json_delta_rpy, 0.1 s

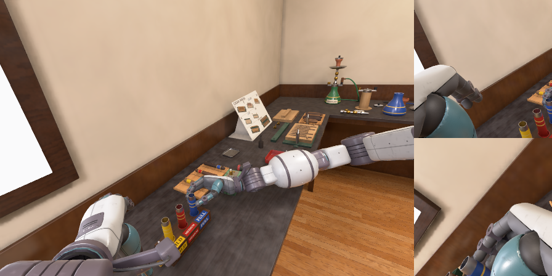R 747 -49 105, 6 99 -9, 100 -6 1, 24, tips 22 35 153, 33 80 155, 9 79 154. L 647 228 265, 27 -37 -89, -86 32 -40, 119, tips 22 14 152, 30 -130 154, 6 -130 154. Base. Camera 327 346 592, 59 -70 -40, -79 -61 -10

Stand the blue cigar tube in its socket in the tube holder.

{"right": {"grip": 0.24, "thumb": {"thumb_x": 0.0, "thumb_y": -2.1, "thumb_z": -0.1}, "index": {"index_x": -0.1, "index_y": 2.7, "index_z": -0.1}, "middle": {"middle_x": 0.0, "middle_y": 2.8, "middle_z": -0.1}}}
